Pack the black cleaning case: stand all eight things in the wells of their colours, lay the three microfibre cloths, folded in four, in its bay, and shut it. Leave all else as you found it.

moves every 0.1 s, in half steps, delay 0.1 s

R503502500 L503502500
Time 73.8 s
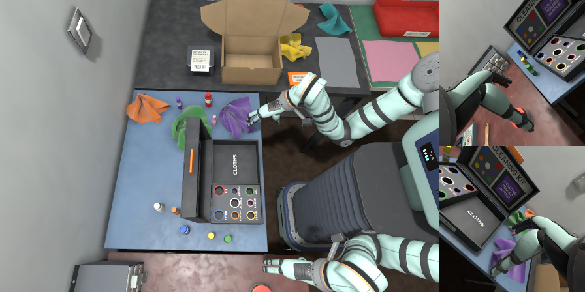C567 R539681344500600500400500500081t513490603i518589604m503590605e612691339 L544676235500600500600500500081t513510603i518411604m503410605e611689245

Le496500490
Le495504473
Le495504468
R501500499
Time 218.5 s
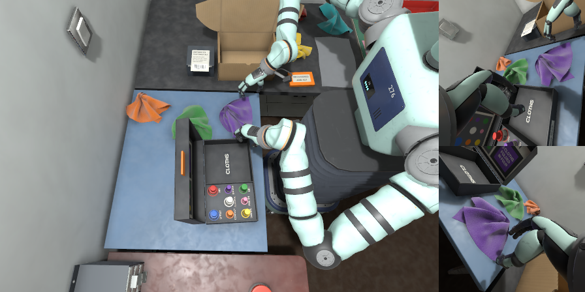C567 R532700388501600500403500475050t513508604i518571605m504571605e572631462 L524676324500600500582500443030t513482604i517440605m504440606e564659245

R499540504e496518493
R500528500
R501518499
R503512500
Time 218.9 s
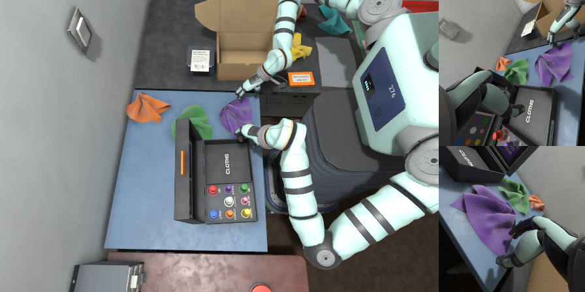C567 R531709389500600500403500476050t513508604i518571605m504571605e572636461 L524676324500600500582500443030t513482604i517440605m504440606e564659245

R501508501
hold
hold
hold
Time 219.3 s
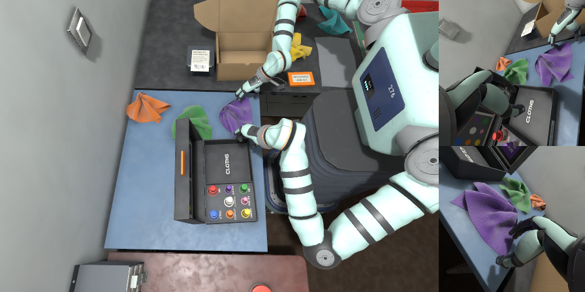C567 R531711389500600500403500476050t513508604i518571605m504571605e572637461 L524676325500600500582500443030t513482604i517440605m504440606e564659245

R501500499
hold
R501500499
R501500499
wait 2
R501504499
R501506499
R499510499
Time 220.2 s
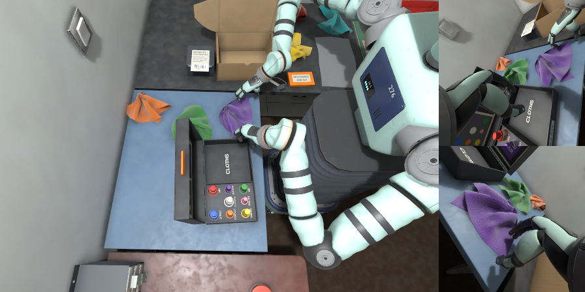C567 R531711389500600500403500476050t513508604i518571605m504571605e572637461 L524676324500600500582500443030t513482604i517440605m504440606e564659245

R499514499
R499518499
R500520500
R500516500
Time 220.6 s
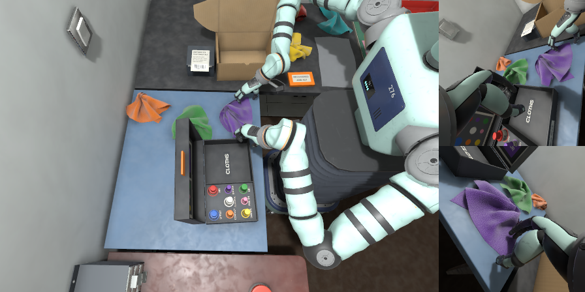C567 R530713389500600500403500476050t513508604i518571605m504571605e572639460 L524676324500600500582500443030t513482604i517440605m504440606e564659245

R500512500
R501510499
R503508500
R503506500
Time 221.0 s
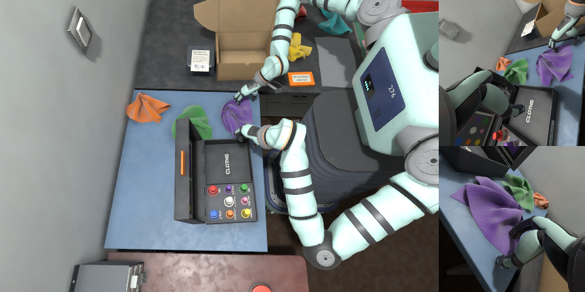C567 R530716389500600500403500476050t513508604i518571605m504571605e572641459 L524676324500600500582500443030t513482604i517440605m504440606e564659245

R503508500
hold
Rm500500501
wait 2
R504508501499500504500
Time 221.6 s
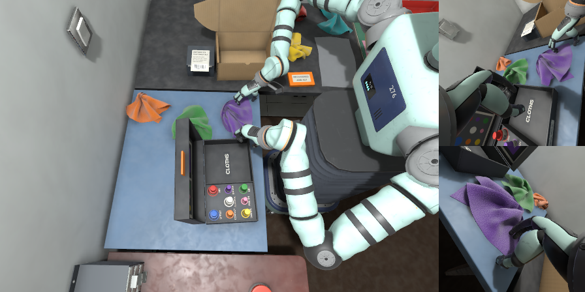C567 R530716389499600500403499476050t513508604i518571605m504570605e572641459 L524676324500600500582500443030t513482604i517440605m504440606e564659245

R504506501497500509500
Rm499501501
hold
Rt501500501m500500499
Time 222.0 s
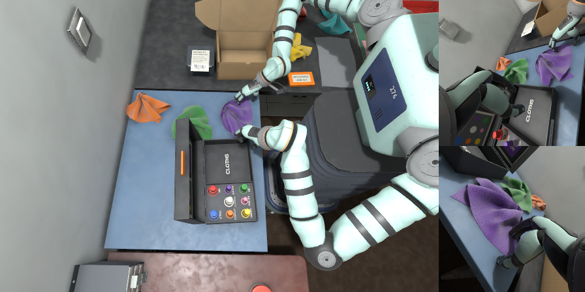C567 R530716389495600500403495476050t512508604i518571605m503571606e573642460 L524676324500600500582500443030t513482604i517440605m504440606e564659245

R501508501499500501500
Rt501500501
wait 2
Rt501502500i500497500m500498500
Rt501504500i500495500m500495501
hold
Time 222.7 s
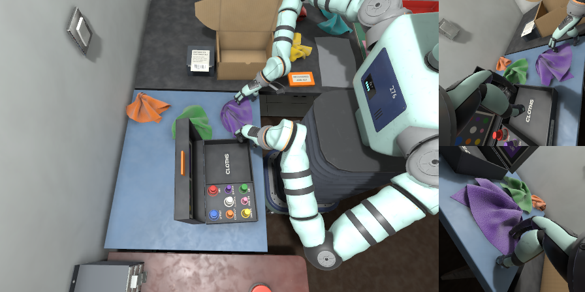C567 R530716389495600499403495476050t512508605i518570605m503570605e573642460 L524676324500600500582500443030t513482604i517440605m504440606e564659245

Rt501504500i500495500m500495500
Rt501504500i500495500m500495500
Rt501505500i500495500m500494500
Ri500495500m500495500
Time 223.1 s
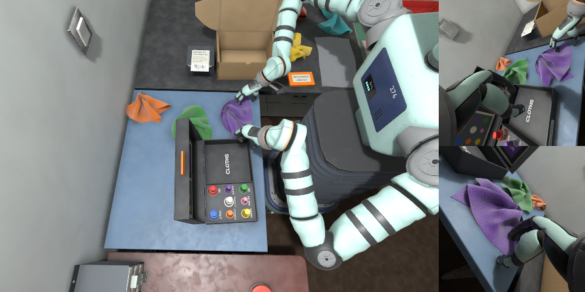C567 R530716389496600499403495476043t512509605i518564605m504564605e573642460 L524676324500600500582500443030t513482604i517440605m504440606e564659245

Ri500495500m500495500
Rt501505500i500495500m500495500
Rt501506500i500495500m500495500
Ri500495500m500495500
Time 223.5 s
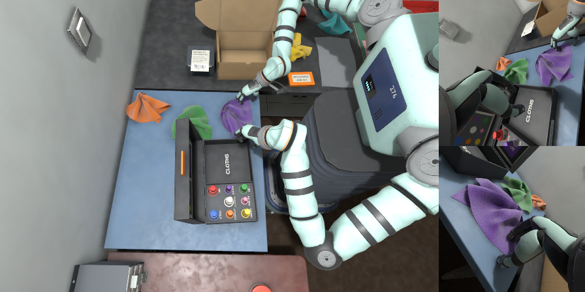C567 R530716389496600499403496476036t512509605i517558605m504558605e573642460 L524676324500600500582500443030t513482604i517440605m504440606e564659245

Ri500495500m500494500
Rt501507500i500495500m500495500
Ri500494500m500494500
Ri500494500m500494500
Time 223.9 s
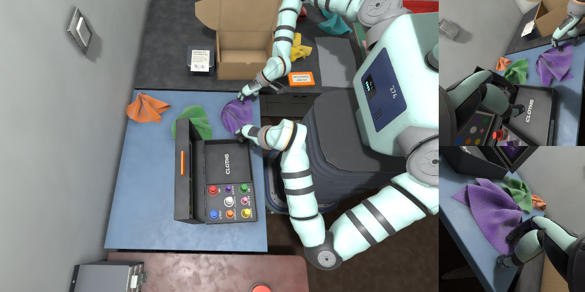C567 R531716389496600499403496476030t512509605i517552606m504552606e573642460 L524676324500600500582500443030t513482604i517440605m504440606e564659245

Rt501508500i500494500m500494500
Rt501509500i500494500m500494500
Ri500494500m500494500
Rt501510500i500494499m500494500
